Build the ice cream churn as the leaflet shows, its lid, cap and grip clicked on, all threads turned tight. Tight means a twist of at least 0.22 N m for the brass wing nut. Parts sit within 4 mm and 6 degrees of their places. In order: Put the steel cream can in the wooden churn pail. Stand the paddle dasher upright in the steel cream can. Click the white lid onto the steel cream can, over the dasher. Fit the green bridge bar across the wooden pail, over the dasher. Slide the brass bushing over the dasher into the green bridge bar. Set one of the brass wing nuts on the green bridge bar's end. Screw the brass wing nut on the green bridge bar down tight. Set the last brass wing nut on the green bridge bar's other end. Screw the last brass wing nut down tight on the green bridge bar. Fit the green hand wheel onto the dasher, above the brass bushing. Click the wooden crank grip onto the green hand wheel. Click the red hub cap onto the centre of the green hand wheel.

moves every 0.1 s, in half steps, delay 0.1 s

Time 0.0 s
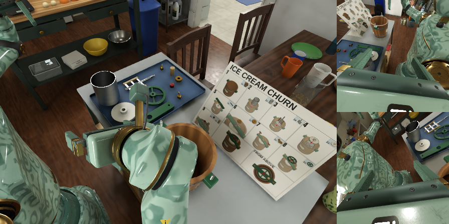C552 R467586307438555557579537549110e496612230 L388577384562551440426512434110e340619428

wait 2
L503500499502500501500
L504502499505500504500
L508504501510498508500
L512506502514496509500e479470501
L513508504516496509500e475466500
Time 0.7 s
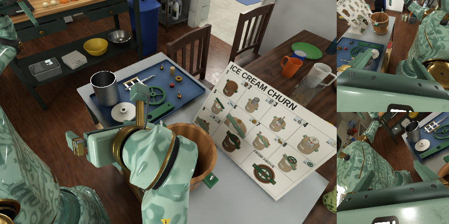C552 R467587307438555557579537549110e496612230 L390578385560557444426513434110e339616428

L511512510515496511500e467464498
L512516516517492514500e464458495
R498498499 L510520522517490514500e459458491
L505524531517488514500e456462488
L500526540514486515500e450470486
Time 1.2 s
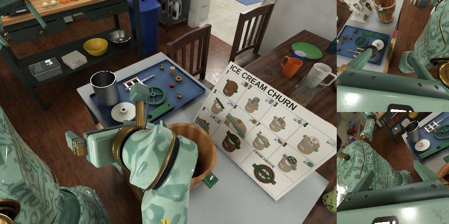C552 R467586307438555557579537549110e496612230 L394582389555572458429514431110e330606427

L493530546510486514500e445472482
Re500502500 L486532550506486513500e442482477
L479534552505484512500e445492474
L473538552503484511500e446500472
L469540549499486508500
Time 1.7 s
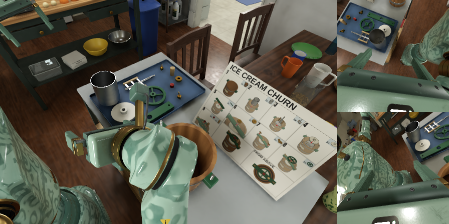C552 R467586307438555557579537549110e496612230 L390591403550581470438510422110e315600421

L469540545496486507500
L471540539494488504500e461516477
Re504506508 L472538533495492503500e470524482
Re501502503 L477532526493494502500e478524484
Re497498501 L479526520493494502500e480518485
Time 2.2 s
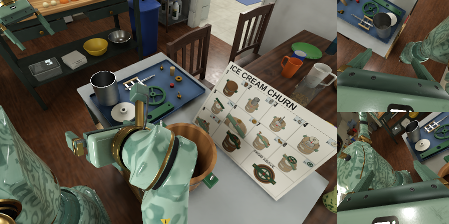C552 R467587307438555557579537549110e497613231 L382602414550582471446504416110e303603414

L483524513496496501500e484514491
Re498496493 L489518507497498501500e490512492
L494510504497498501500
L499502502
hold
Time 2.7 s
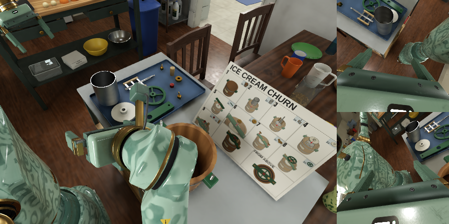C552 R467586307438555557579537549110e496612230 L379607417550581469448500414110e299607411

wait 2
B500500499
B500502492
B499505481
B498509470
B498512460
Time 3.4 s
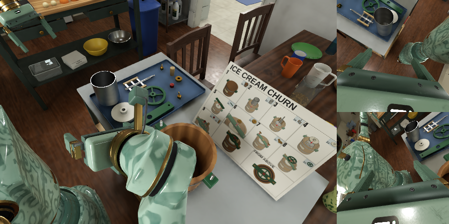C552 R466586306439555558579537548110e494612227 L381607417550581469447500415110e302607414

B498514450
B497516442
B497519435
B497520429
B497521426
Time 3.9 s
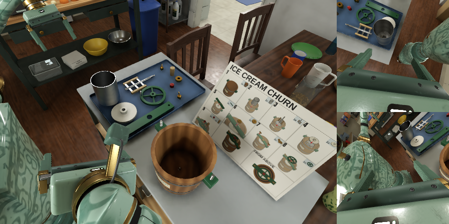C552 R462586291453555569588537530110e473612210 L402607418542581459430500428110e322607431

B497521425
B497522424
B497521426
B497520430
B497518435
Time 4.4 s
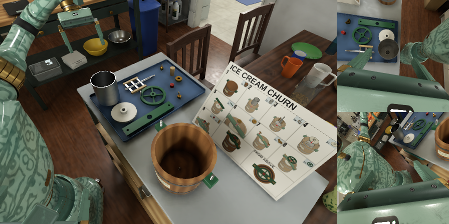C552 R451586275473555579593537506110e438612192 L427607413530581449414500449110e357607447

B498516442
B498514450
B498512460
B498508470
B499505482
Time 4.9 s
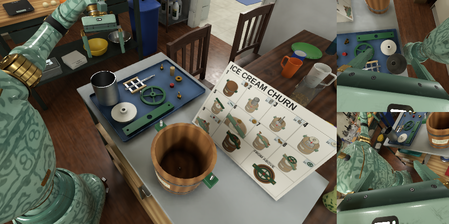C552 R439586263492555583591537484110e410612186 L448607402517581444404500471110e385607452

B500502493
hold
hold
hold
L481500500502494501500
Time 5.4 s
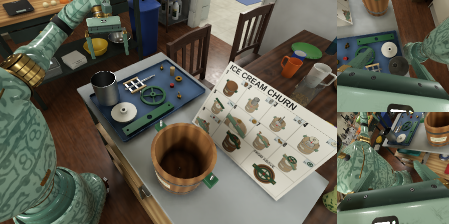C552 R437586261495555584591537481110e405612185 L450607401515581443403500474110e389607452

L464506501504488501500
L455530502504486501500
L454554504504488501500
L459568503504490501500
L468570502504492501500e436540490
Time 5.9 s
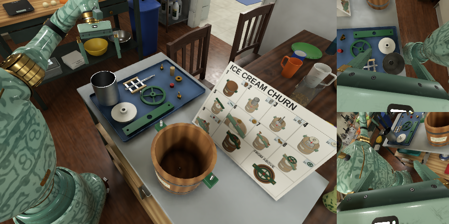C552 R437586261495555584591537481110e405612185 L442614401520583447406500465110e378612452

L479560501504494501500e455530490
L487546500e467518491
L494526500e485512495
Le496504499
hold
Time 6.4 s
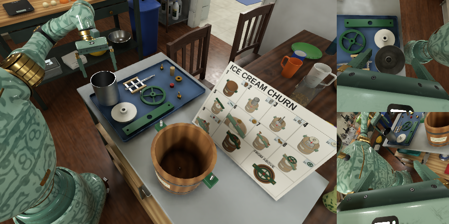C552 R437586261495555584591537481110e405612185 L437629401522584450408500460110e367620450

hold
L500524500
L502550501
L501558503
L499554502500498500500e478514491
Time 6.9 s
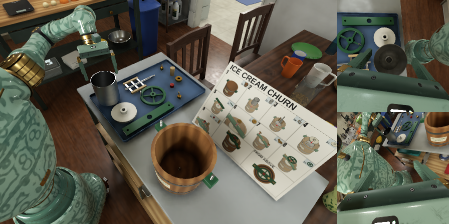C552 R437586261495555584591537481110e405612185 L437632401522584450408500461110e364620449

L498544499e482516492
L498530499
L497516501
hold
hold
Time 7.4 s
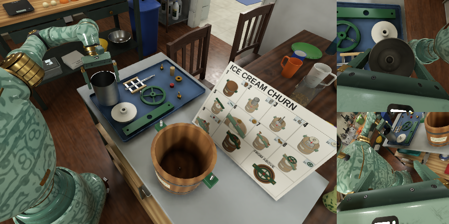C552 R437586261495555584591537481110e405612185 L437645401522584450408500460110e359623447

L500498500500500500460
L500498500500500500460
L500498500500500500460
L500498500500500500490
L500498500500500500490
L500498500500500500490
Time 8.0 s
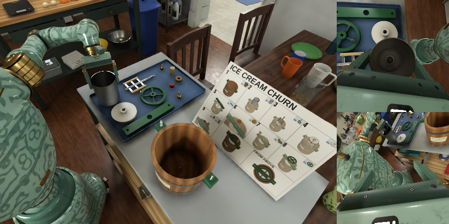C552 R437586261495555584591537481110e405612185 L437645401522584450408500460103e360623447

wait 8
L500464500
L503430497
L511412487e553480517
L520402477e574474520
L532404466e584460519
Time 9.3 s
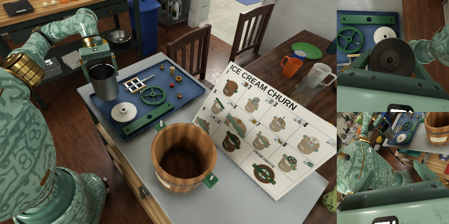C552 R437586261495555584591537481110e405612185 L438632400521584450408500460104e367620450

L543414453e595450512
L550426443
L556436436
L562448432
L565454429
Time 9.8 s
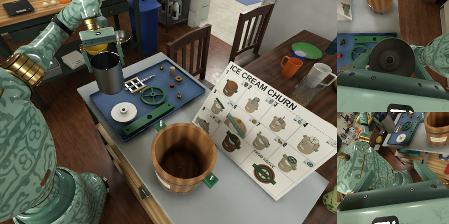C552 R437586261495555584591537481110e405612185 L450610387521584450408499460104e393605452

L566460427
L566466425
L568468425
L570470426e573456450
L570474426e569456443
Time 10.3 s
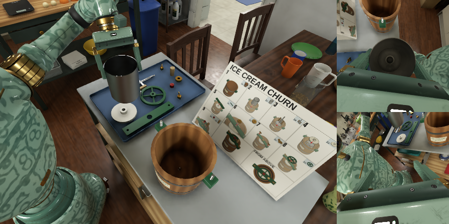C552 R437586261495555583591537481110e405612185 L469599366521584450408499460104e419590442

L568476425e567464437
L571480424e565468431
L573482423e560470425
L573484423
L571488424
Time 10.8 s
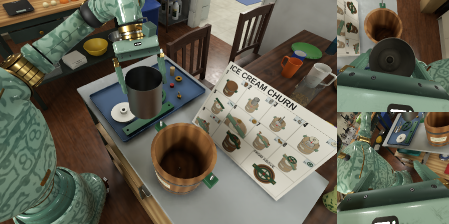C552 R437586261495555583591537481110e405612185 L489593345520584450408499460104e438580423

L571492424
L573496425499498497500
L572506427
L568516432
L553532448
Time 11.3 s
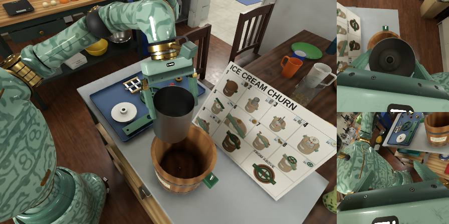C552 R437587261495555583591537481110e405612185 L509592323521584449408498460104e451575398

L533542469
L516528490
L506508502
hold
hold
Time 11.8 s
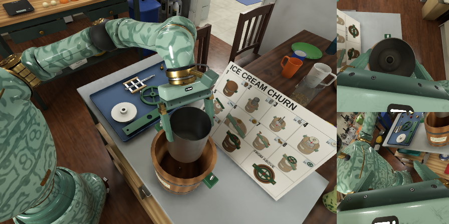C552 R437586261495555584591537481110e405612185 L517599315521584449409499460104e455579387

L497524503
L495552503
L495570503
L497578503
L497582501
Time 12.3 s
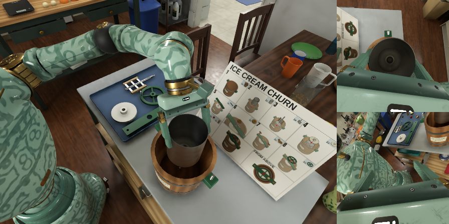C552 R437586261495555584591537481110e405612185 L517609315522584450409499459104e456585391

L496582501
L496578501
L496572501
L497558501
L497542503
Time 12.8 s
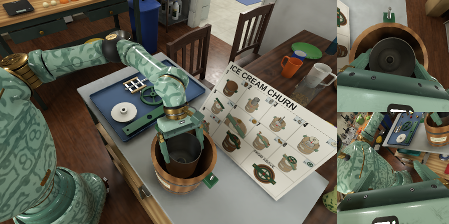C552 R437586261495555584591537481110e405612185 L517632315522584450409499459104e458597396

L497528501
L497520501
L497508501
L497500501
hold
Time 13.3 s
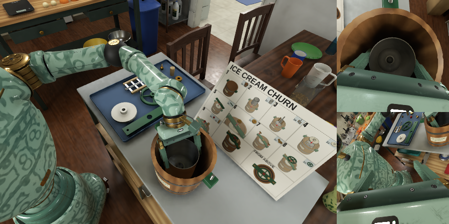C552 R437586261495555584591537481110e405612185 L517641315522584450409500459104e458601397

hold
L498500499502500501510
hold
L497500501
hold
L500484500
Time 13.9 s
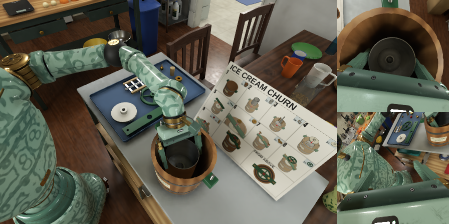C552 R437586261495555584591537481110e405612185 L517641315522584451409500459110e458601396

L500456500
L495436509
L489430526500498500500
L483430553500490506500
L474436580503480516500
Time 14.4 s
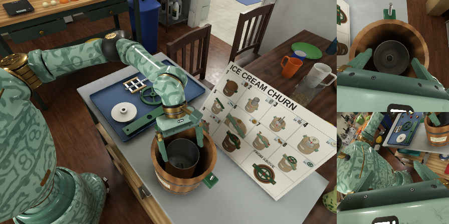C552 R437586261495555584591537481110e405612185 L516629317522584451409500459110e457595398

L470452600507468523500
L469472614508460528500
L474492620508456532460
L476512620510454535460
L476526618510452535460
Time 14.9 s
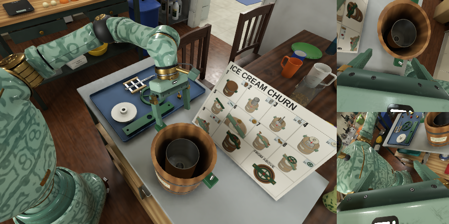C552 R437586261495555584591537481110e405612185 L508618345517590461428484432095e448587414

L476534618510452535460
L476536618510454533473
L476534618510454533500
L476532620510454533500
L474530620510456533500
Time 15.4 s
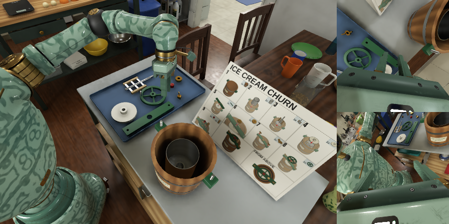C552 R437586261495555584591537481110e405612185 L502626374503596471467474410028e439589426

L472528619509458530500
L472528617510460528500
L471526617510462528500
L471526617510462528500
L471530617510462528500
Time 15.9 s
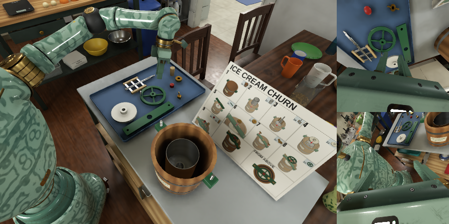C552 R437586261495555584591537481110e405612185 L494635409484596475517478404028e432591433

L471536615510460528500
L472546606510460528500
L475562597509460530500
L480568575509466524500
L488568544506480514500
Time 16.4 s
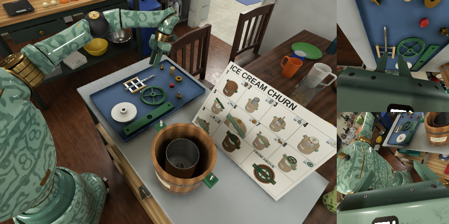C552 R437586261495555584591537481110e405612185 L487646439468590472555494417028e436595431

L493552523
L497522510
L499504502502500501500
hold
hold
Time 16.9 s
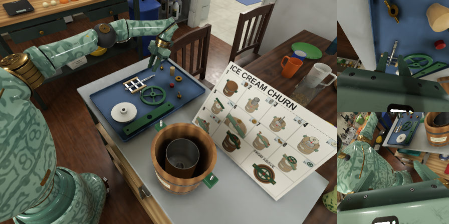C552 R437586261495555584591537481110e405612185 L485657445465589471563499422028e441603427

L500526500
L501550498503498499500
L501550498
L500536500
L500518500
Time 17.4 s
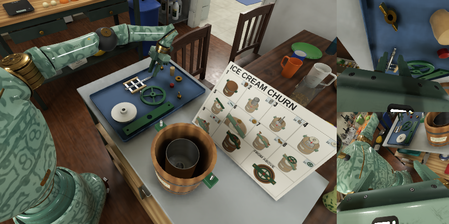C552 R437586261495555584591537481110e405612185 L485666444465589471564500423028e441607427

hold
hold
L497498501500500500472
hold
hold
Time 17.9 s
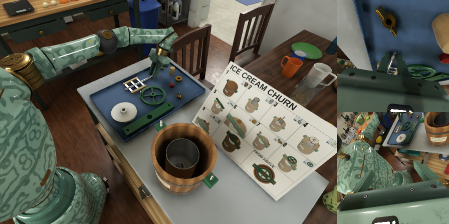C552 R437586261495555584591537481110e405612185 L485668444465589471564500423008e441609427

hold
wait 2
L501464498
L501428496
L499400489
L499386483
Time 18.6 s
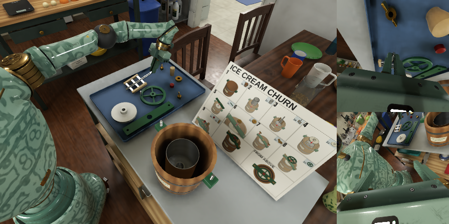C552 R437586261495555584591537481110e405612185 L486658444465590472564500423008e440604428

L502382473
L506384462501500498500
L508390450506500494500
L511396440511500487500
L514404431512500481500
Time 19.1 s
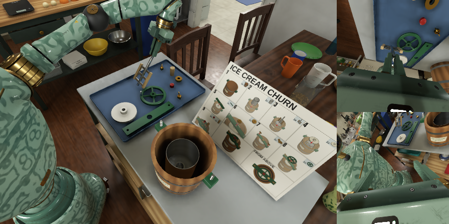C552 R437586261495555584591537481110e405612185 L488626434469592476564501423008e436586428

L517412421515500480500
L520420414518500476500
L522428406519500475500
L523436402519500475500
L524440401519500473500
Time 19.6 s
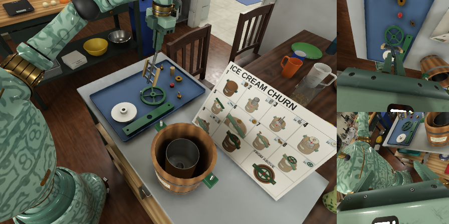C552 R437586261495555584591537481110e405612185 L493604411491599493564500423008e431574427

L524444399522500471500
L523448396523500469500
L524452394523502468500
L524454394525502468500
L526458393525500468500
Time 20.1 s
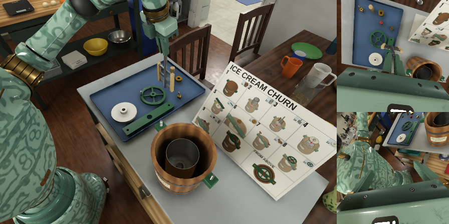C552 R437586261495555584591537481110e405612185 L501590382520597516563500423008e436566415

L527462391526500466500
L526468388526502466500
L524470388526502466500
L524476388526500466500
L524480386528500467500e498480377
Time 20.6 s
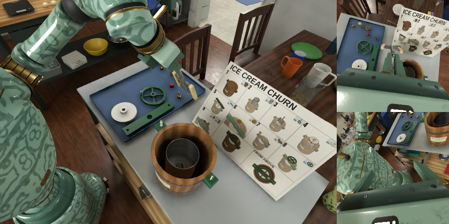C552 R437586261495555583591537481110e405612185 L509580352548579539564500423008e442558390

L524488386528502465500e491488371
L522498387528502465500e487504372
L520524399523502469500
L516550417516500476500
L508564454510500489500
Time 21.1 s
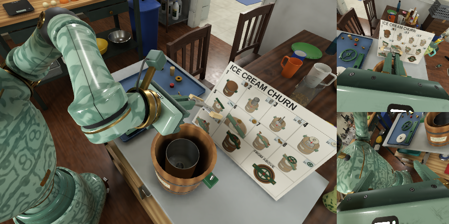C552 R437586261495555584591537481110e405612185 L515581323566552554563500423008e441558356

L502564486
L499540502
hold
hold
L497498501501500498500
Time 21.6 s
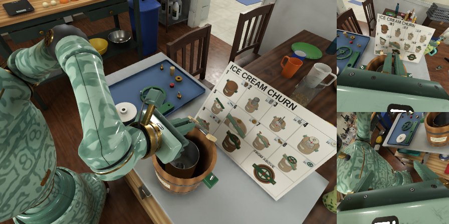C552 R437586261495555584591537481110e405612185 L516594317568546556563500423008e444564350

hold
hold
hold
hold
L498484499496500505500
L498474499492500510500
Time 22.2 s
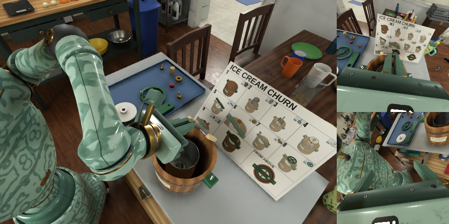C552 R437586261495555584591537481110e405612185 L516594317569546556563500423008e444564350

L497476501489500513500
L497482501489500513500
L497484501490500511500
L498486499490500511500
L498488499489500513500
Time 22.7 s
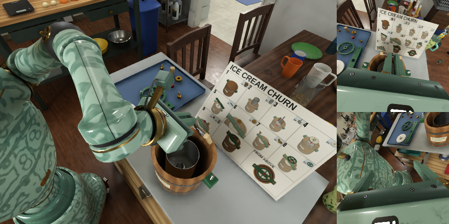C552 R437586261495555584591537481110e405612185 L516589317562560551563500423008e443563350

L498492499489500513500
L497494501489500513500
L497494501489500513500
L498496499490500511500
L496498499490500511500
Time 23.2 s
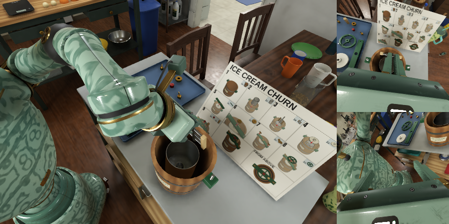C552 R437586261495555584591537481110e405612185 L516587317553573543563500423008e443564349

L498500499489500513500
L498502499489500513500
L497504501489500513500
L497506501489500513500
L498506499490500511500
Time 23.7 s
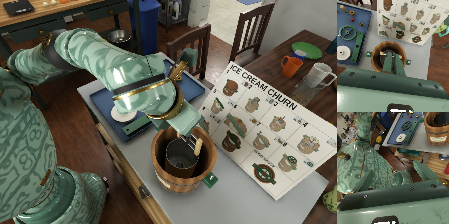C552 R437586261495555584591537481110e405612185 L515587317544583536563500422008e444566346

L496504499491500510500
hold
L497500501
L499498502500500500500
hold
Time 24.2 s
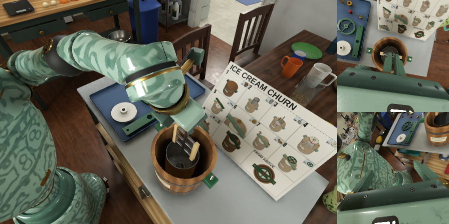C552 R437586261495555584591537481110e405612185 L515589317536588529563500422008e444568344

L498498499
hold
hold
L498526499503502499500
L497554497503502497500
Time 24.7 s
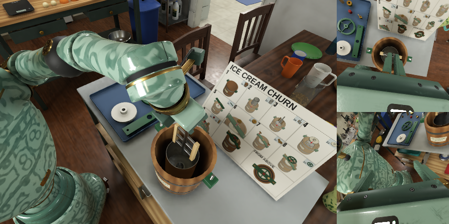C552 R437586261495555584591537481110e405612185 L515589317536589529563500422008e444568344

L496564499
L496566501
L496566501
L497566501500500500500
L497562501
